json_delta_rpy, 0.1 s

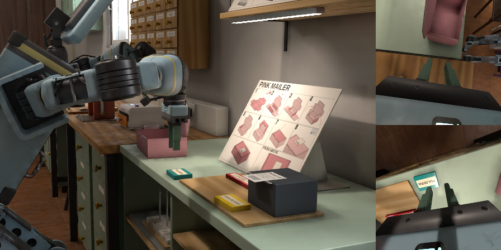R 456 -294 86, 0 0 -100, -2 100 0, 30. L 509 244 176, -1 -50 -87, -100 3 0, 32. Base. Camera 69 -1664 362, 30 94 -15, 95 -30 0

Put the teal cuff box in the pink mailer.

{"right": {"position": {"x": 0.9, "y": -10.8, "z": -1.6}, "rotation": {"roll": 0.0, "pitch": 0.0, "yaw": 0.2}, "grip": 0.64}}
